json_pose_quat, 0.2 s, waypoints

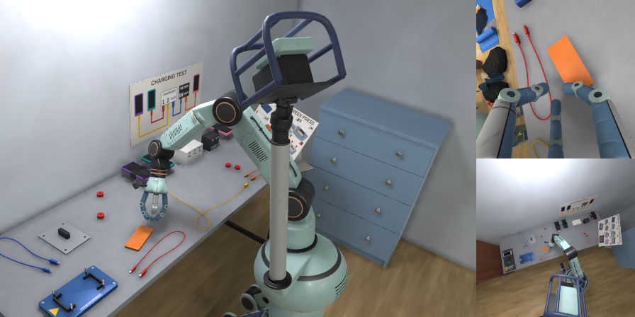R 411 225 80, -27 45 -85, 62 -60 -51, 24, tips 0 -20 146, 17 10 146, -17 10 147. Base. Camera -420 1078 1072, 43 -74 -51, -82 -56 11
{"arm": {"position": [0.411, 0.225, 0.080], "rotation": [0.269, -0.893, -0.359, 0.041], "gripper": 0.024, "thumb": [0.000, -0.020, 0.146], "index": [0.017, 0.010, 0.146], "middle": [-0.017, 0.010, 0.147]}, "base": [0.000, 0.000, 0.000]}

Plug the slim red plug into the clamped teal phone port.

{"arm": {"position": [0.384, 0.273, 0.074], "rotation": [0.179, -0.841, -0.511, 0.019], "index": [0.016, 0.010, 0.146]}}
